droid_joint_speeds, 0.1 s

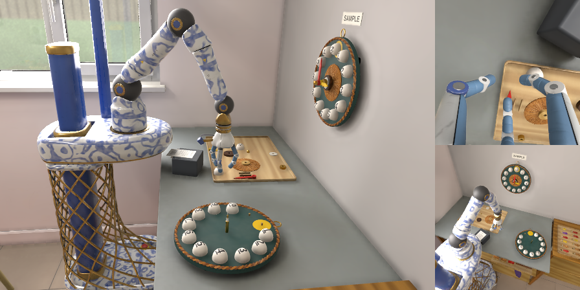R joints 24 37 5 120 -8 23 -81, 431 -133 74, 1 0 -100, 36 93 0, 49, tips 0 -32 146, 28 16 146, -28 16 147. Torso joints 581. Base. Camera 259 -1326 660, 11 92 -38, 99 -11 3

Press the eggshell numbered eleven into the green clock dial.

[-0.58, -0.03, -0.14, 0.19, 0.12, -0.19, 0.63, 0.66, 0.000, 0.000, 0.000, 0.000, 0.000, 0.000, 0.000, 0.000, 0.000, -0.002, 0.000, 0.000, 0.00]
